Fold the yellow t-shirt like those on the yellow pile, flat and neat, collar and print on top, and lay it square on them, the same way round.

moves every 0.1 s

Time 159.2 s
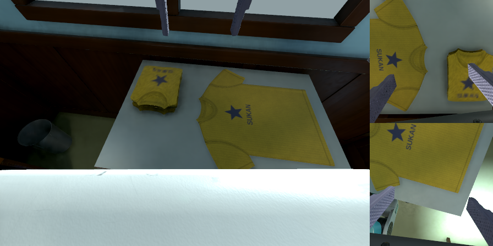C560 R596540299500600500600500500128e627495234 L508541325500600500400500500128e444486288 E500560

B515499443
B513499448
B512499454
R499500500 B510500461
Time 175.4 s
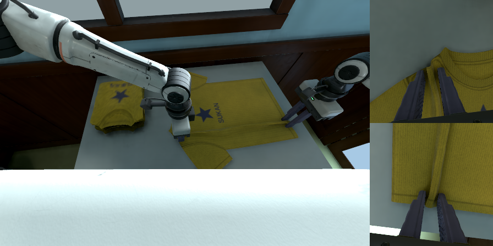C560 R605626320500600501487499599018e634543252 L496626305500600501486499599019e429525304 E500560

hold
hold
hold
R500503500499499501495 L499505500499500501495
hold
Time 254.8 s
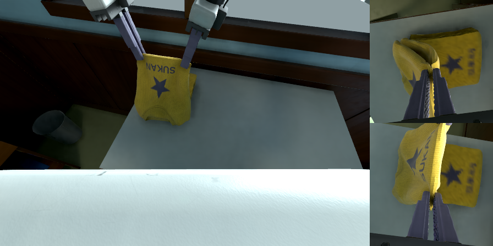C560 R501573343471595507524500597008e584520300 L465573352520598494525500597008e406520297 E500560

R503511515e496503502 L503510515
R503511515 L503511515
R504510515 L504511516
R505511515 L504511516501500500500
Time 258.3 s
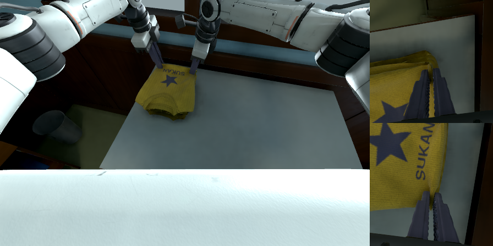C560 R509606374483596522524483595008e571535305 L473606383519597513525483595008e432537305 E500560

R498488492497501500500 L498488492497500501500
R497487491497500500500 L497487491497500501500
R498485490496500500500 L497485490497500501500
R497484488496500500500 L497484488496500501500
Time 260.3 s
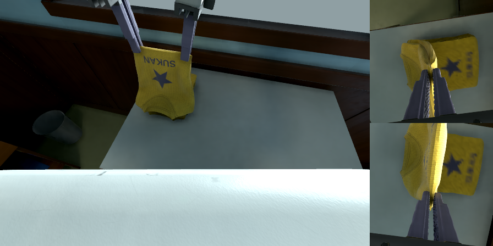C560 R501565341488599503525500597008e573512301 L465566350510599498525499597008e409515296 E500560

R496483482 L496482482
R495483482499500498500 L496483483500500501500
R496483483 L495484483e492489492
R496484484499500498500 L495484484500500501500
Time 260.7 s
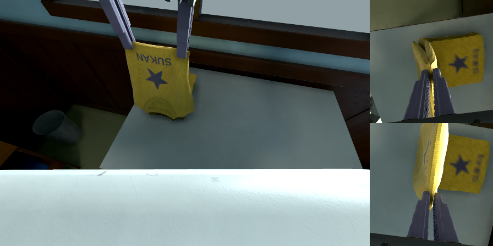C560 R499558333490599503525500597008e571507299 L462558342509600498524499597008e405511293 E500560

R497486485 L496485485
R496487485499500499500 L497487485
R496488486 L497489486
R497489487 L497489487
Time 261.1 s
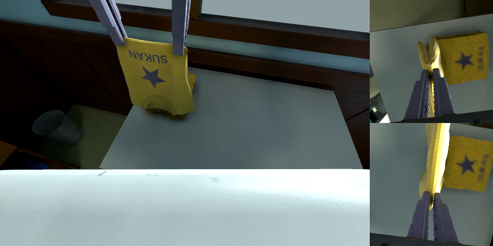C560 R497551326492600502525500597008e570503298 L461552335508600499524499597008e401508290 E500560

R497492488 L497491488
R497493490e500492497 L497493489
R498496494 L498496494499500501500
hold
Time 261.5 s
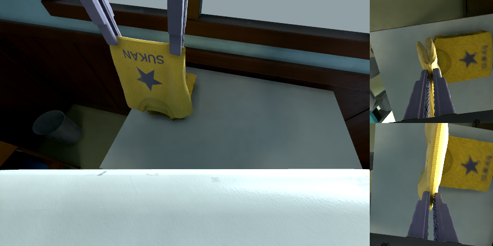C560 R496549322492600502525500597008e570501297 L460549331507600498524500597008e399507288 E500560

R501501500
hold
hold
hold
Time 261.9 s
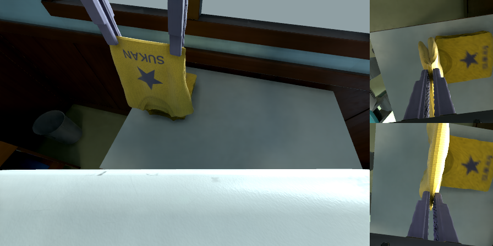C560 R496549322492600502525501597008e570501297 L460549331507600498525500597008e400507288 E500560

hold
hold
B494500498
B484500494
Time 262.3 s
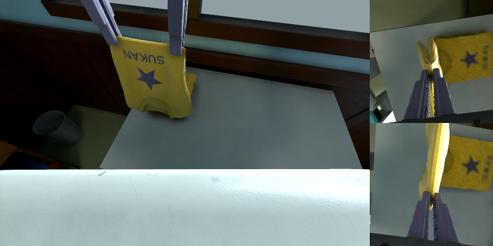C560 R496549322492600501525501597008e570501297 L460549331507600498525501597008e400507288 E500560

L500499498 B473500490
R500498498501500500500 B463500486
R500499499 B454501483
B446501480
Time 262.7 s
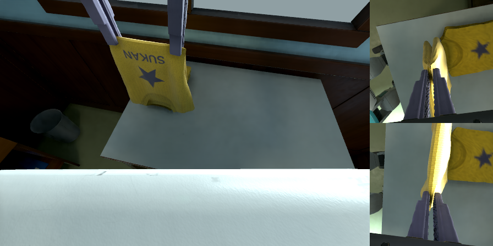C560 R496549322492600502525500597008e570501297 L460549331507600498525501597008e400507288 E500560

L500499499 B441501478
R501499499 L501499499 B438501476
B436502476
B436502476
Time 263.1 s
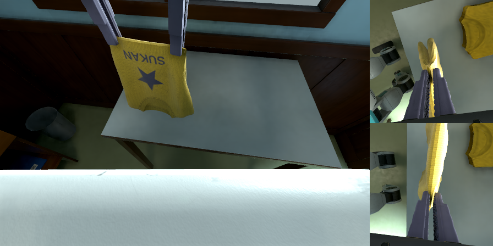C560 R496549322492600502525500597008e570501297 L460549331507600498525500597008e400507288 E500560

B438502477
B442501478
B448501480
B455500483
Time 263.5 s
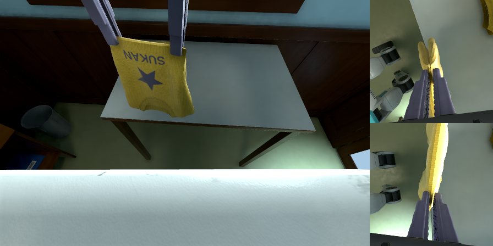C560 R496549322492600502525500597008e570501297 L460549331507600498525500597008e400507289 E500560

B464500487
L499501501 B474500491
R499501501 L499501501 B485501494
hold
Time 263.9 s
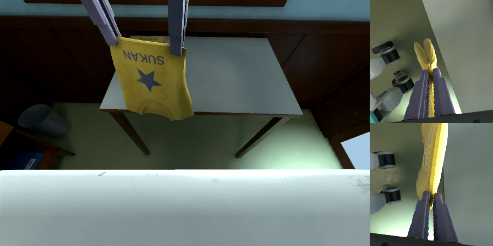C560 R496549322492600502525500597008e570501297 L460549331507600498525500597008e399507289 E500560

hold
hold
hold
hold
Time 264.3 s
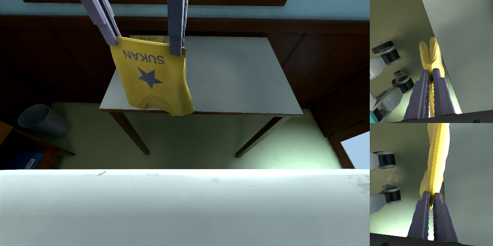C560 R496549322492600502525500597008e570501297 L460549331507600498525500597008e399507288 E500560

hold
hold
hold
hold
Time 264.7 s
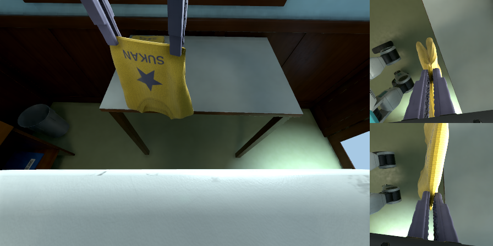C560 R496549322492600502525500597008e570501297 L460549331507600498525500597008e400507288 E500560

hold
hold
hold
hold
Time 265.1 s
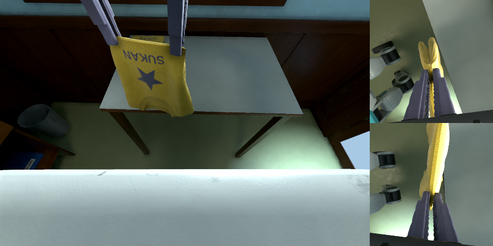C560 R496549322492600502525500597008e570501297 L460549331507600498525500597008e400507288 E500560

hold
hold
hold
hold
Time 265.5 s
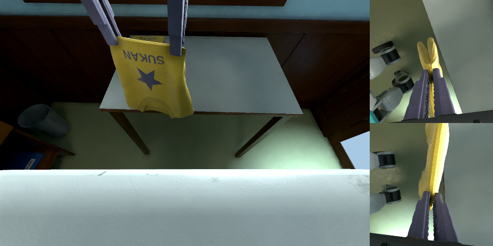C560 R496549322492600502525500597008e570501297 L460549331507600498525500597008e400507288 E500560

hold
hold
R504502500500499500500 L504503499500499500500
R508505500500497500500 L508505497500498499500
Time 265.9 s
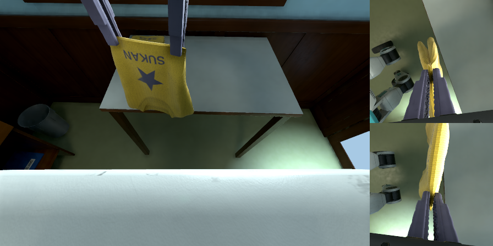C560 R497549322492600502524500597008e571501297 L460549331507600498524500597008e400507289 E500560

R510507501500496500500 L510507497500497499500
R511508502500497500500 L509509497500496500500
R511509502500497500500 L510510497500496500500
R512511502500496500500 L511510496500496500500
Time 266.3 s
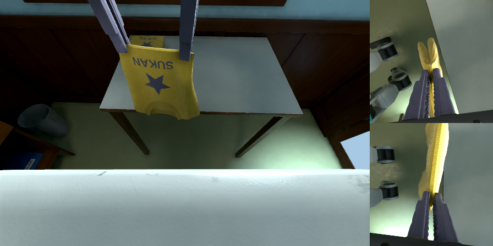C560 R501553322492600502519500598008e576504297 L465553329508600498519500598008e400508289 E500560

R512512501500496500500 L511511497500496500500
R512512501500496500500 L510512497500496500500
R511513502500496500500 L511513497500497500500
R511514502500496499500 L511514497500497500500
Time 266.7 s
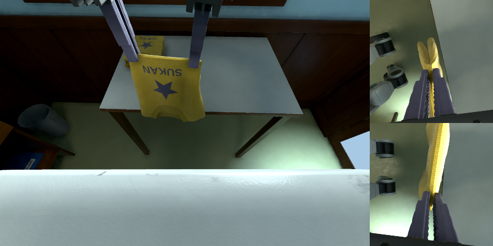C560 R506559323492600501513500599008e581508298 L469559328508600499513500599008e402510291 E500560

R511515502499497499500 L511515497500496499500
R511517502499497500500 L510516498500497499500
R512519503500497500500e513508498 L510519498500497500500e504503504
R512520503500497500500 L511521499500497500500
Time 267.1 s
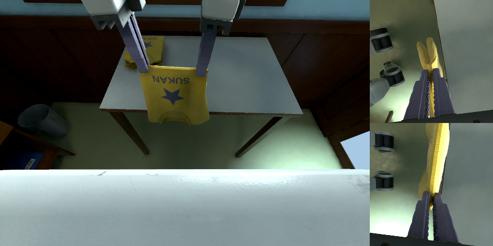C560 R511566324492600500508500600008e586512297 L474566327508600499508500600008e403512293 E500560

R511520503500497500500 L511521500500497500500
R509521504500497500500 L509521501500497500500
R507520505 L507519502
R504517506 L504517504
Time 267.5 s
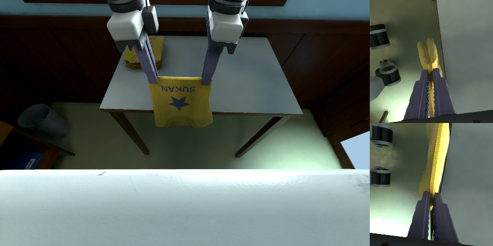C560 R515576326492600500504501600008e590518297 L478576327508600500504500600008e406516295 E500560

R502514510501500500500 L502514510500499500500
R501511516 L501511516
R501509521501500499500 L501510521501500500500
R501508525502500499500 L500509525502500501500e511501505
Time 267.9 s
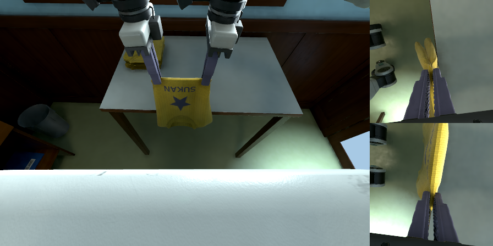C560 R516581333493600501504500600008e588521299 L479581334508600500503500600008e408519297 E500560

R500509526502500499500 L500509526502500501500
R501510526502500499500e489501504 L501509526503500501500
R501511524503500499500 L501511524503500501500
R500511522503500499500 L500511522503500501500
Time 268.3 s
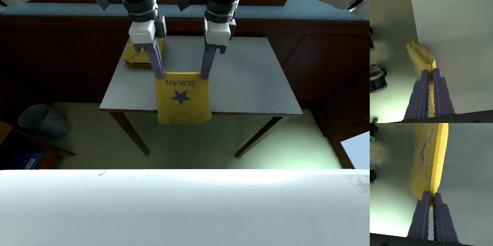C560 R517585344494600504504497600008e584522301 L479585345506600503503497600008e414520300 E500560

R500513520504500499500 L500512521504500500500
R501513520505500499500 L500514520505500500500
R501514519505500499500 L501514519505500501500
R501514520505500500500 L501513519505500501500
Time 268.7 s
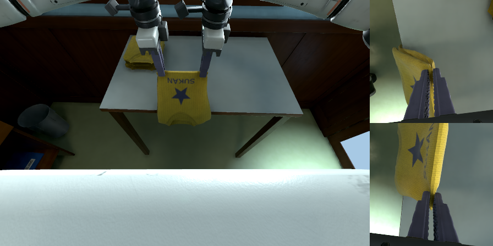C560 R517591353496599509503491600008e580525302 L480591354505599509504491600008e417524301 E500560

R501514519505500500500 L500514519505500500500
R500514518505500499500 L501514518505500500500
R500514517505500499500 L501515517505500501500
R501515516504500499500 L500515517505499501500e506504502
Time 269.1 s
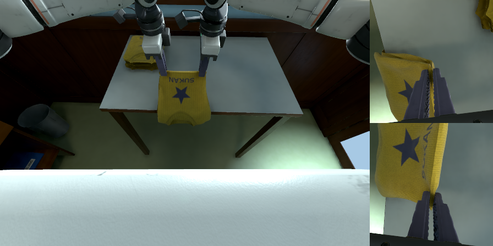C560 R517598361497599516503484599008e578529303 L480598362504599516504484599008e420527303 E500560

R501515516505500499500 L500514516505500500500
R500515516505500499500 L500514516505500500500
R500515515505500500500 L501515514505500500500
R501514514505501500500 L501514514505500500500
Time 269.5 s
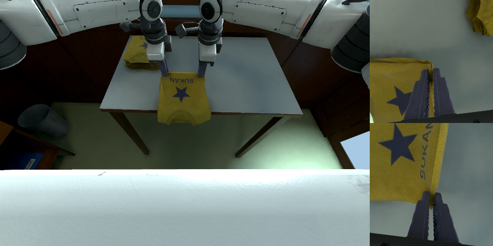C560 R517605368498597523503477597008e576532304 L480605369504597523503477597008e422530303 E500560

R501514512505501499500 L501514513504500500500
R500514512504500499500e494504501 L500514512504500501500
R500513512504500500500 L499514511504499501500
R500512511504500499500 L500513510504499500500
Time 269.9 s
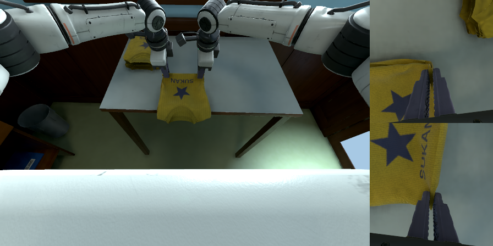C560 R518611373499596529503472596008e573535304 L480611374503596528503472596008e425534304 E500560

R500513509504500499500 L501512510504500500500
R500513508504500499500 L501513509504500501500
R501512508504500500500 L500512508504500501500
R501511507503500500500 L500511507504500500500
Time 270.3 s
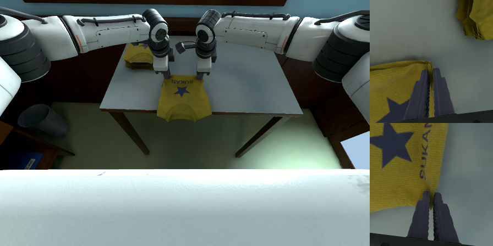C560 R518616377500594534503466594008e572538304 L480616378502594534503466594008e426537304 E500560

R500510506503500499500 L500510506503500500500
R500509505503500499500 L500509505502500501500
R500505503 L500505503502500500500e502499501
hold
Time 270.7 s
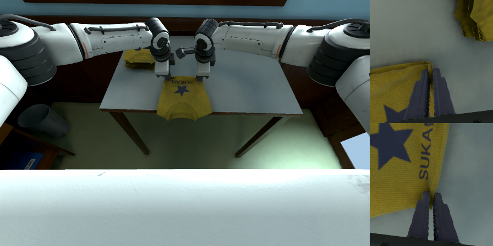C560 R518620379501593537503463593008e571540304 L480620380501593537504463593008e427539304 E500560

R500500500
hold
hold
hold
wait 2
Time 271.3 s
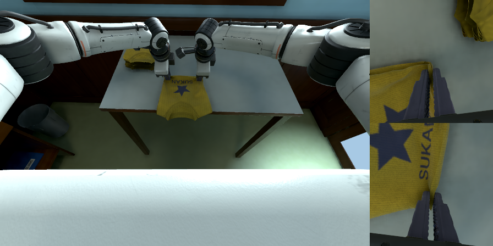C560 R518620379501593537503463593008e571540304 L480620381502593537503463593008e427538305 E500560

R500500503500501500510 L500500502499499500510
R501499505500501500524 L500500505499499501524
R500498506501500500500 L500499507501500501500
R500497507501500500531 L500497507502500500538
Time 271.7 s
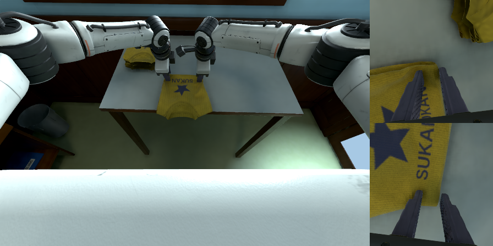C560 R518619381501593538504462593042e570540305 L480619383501593537503463593039e429539305 E500560

R500496508502500500500 L500496508
R500497509503500500504 L501496509502500500504
R501497509503500500500 L501497508503500500500
R500496507502500500500 L500496507503500500500
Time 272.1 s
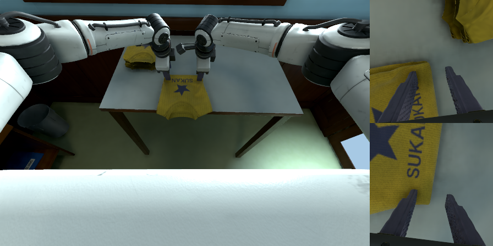C560 R518618385502591541504459591050e568540305 L480618386501592540503460591050e431539305 E500560

R499495506503500500500 L499495507503500500500
R499493506503500500500e501493499 L500493506503500500500
R501490504503500500500 L500490504503500500500
R500486502504500500500 L500486502504500500500
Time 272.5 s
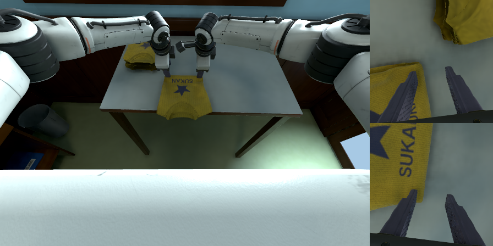C560 R518615387502589545503455589050e569539305 L480615388501590545503455589050e430538305 E500560

R500482498505500500500 L500483498505500499500
R500479494506500500500 L500479494506500499500
R500477489508500500500 L500477489508500500500
R500478484508500499500 L500478485509500500500
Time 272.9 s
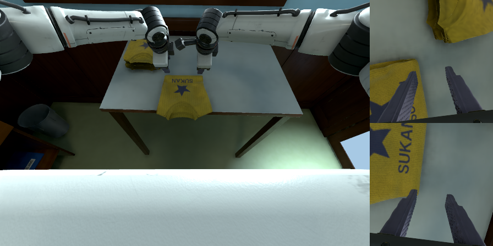C560 R518605384502584555503445584050e575533304 L480605385501584554503446584050e423532304 E500560

R500480479509500499500 L499481479509500500500
R499484474510500500500e517486495 L498484474509500500500
R499488470510500500500 L499487470510500500500e480489492
R499490470510500500500 L499491469510500500500e484491493
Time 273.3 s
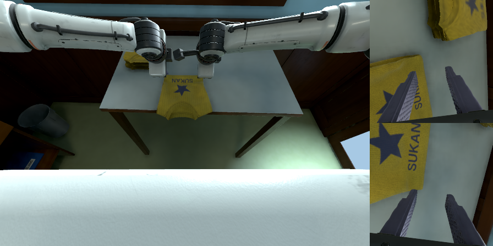C560 R518598372502574567503433574050e583527302 L480598373502574567503433574050e413526300 E500560

R499495481506500500500 L500495481506500500500e490498496
R500499494 Le497500499
hold
L500501500
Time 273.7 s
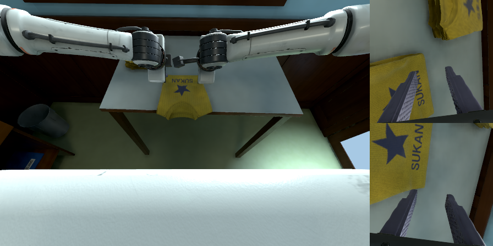C560 R518597368502572570503430572050e585527301 L480597370502572569502431572050e411526299 E500560

hold
hold
hold
R499501501
hold
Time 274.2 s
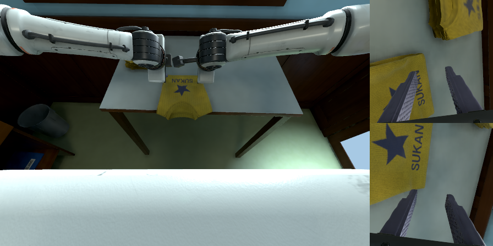C560 R517597369502572569503431572050e585527301 L480597370502572569503431572050e411526299 E500560

hold
hold
B496500500
B485500500
B470500500
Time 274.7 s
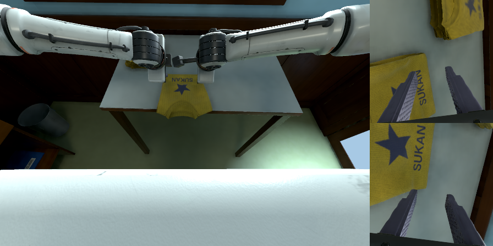C560 R517598368502572569503431572050e585527300 L480598369502572569503431572050e411526299 E500560

B456500500
R500498498 B448500500
B447500500
B453500500
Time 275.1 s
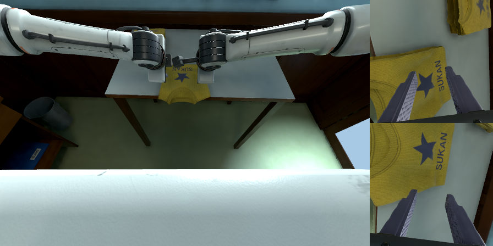C560 R517597369502572569503430572050e585527301 L480597370502572569503431572050e411526300 E500560

B463500500
B477500500
hold
hold
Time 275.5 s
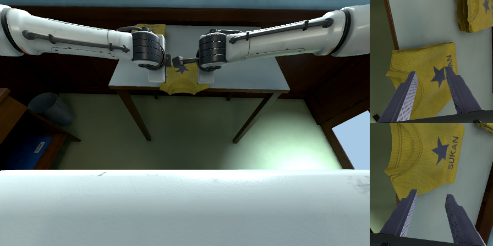C560 R517597369502572570503430572050e585527302 L480597370502572569503430572050e411526300 E500560

R499503498503499500500 L499503498503500499500 B500500500
R497503492506499500503 L499503492506501499503
R496502489508499500500 L500502489508502499500
R496503490508499501504 L501504490509502498504
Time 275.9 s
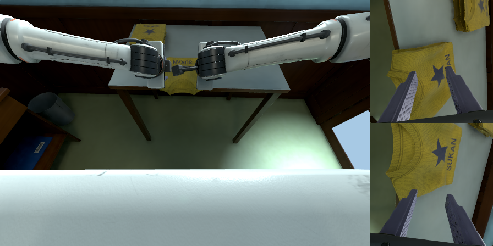C560 R516598366501566575502425566050e585529301 L480598367504566575503425566050e409528299 E500560

R496506490509498501500 L501506489509501498500
R497505488510498501500 L501505488510501498500
R496506487511498501500 L501506488511502498500
R496507488511498501503 L501508488511502499503
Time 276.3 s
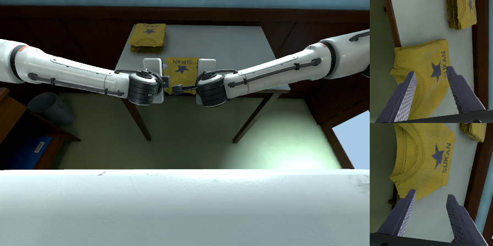C560 R515601361498554584502416554054e585535301 L480601362508554584501416554054e406535298 E500560

R495509488511498501500 L502508488511502499500
R496510488511498501500 L502509487511503498500
R496511488511497501500e491517501 L502512487510503498500e502519499
R496513488511497500500 L501514488510502499503
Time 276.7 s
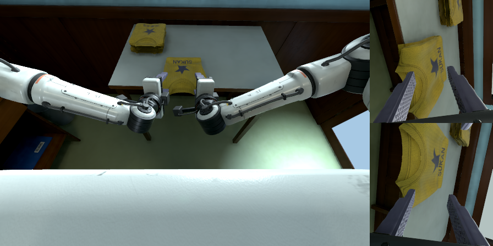C560 R513605355494539592501408539057e583543302 L481605356512539591501408539057e406544297 E500560

R496515488510498500500 L502515489511502499500
R496516490510498501503e493528497 L502515490510503499500
R497516492509498501500e498533493 L502515492509503499500e503526495
R498516494509498500500e501534490 L502516494509502499500e501531491
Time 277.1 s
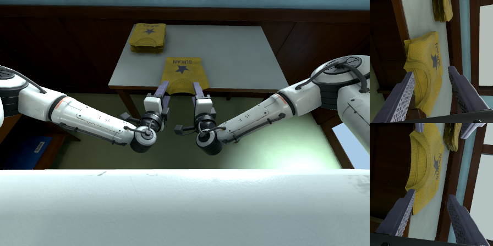C560 R511612351490524596501403525058e579555300 L482611352516524596501403525060e408554296 E500560

R498515497509498500500e501531489 L502516496509502500500e500532488
R499515498508498500500e501529488 L502515497508502500500e500529488
R498516498507498500500e502527488 L501516498507502499500
R498515498506498500500e501525487 L501515499507502499500
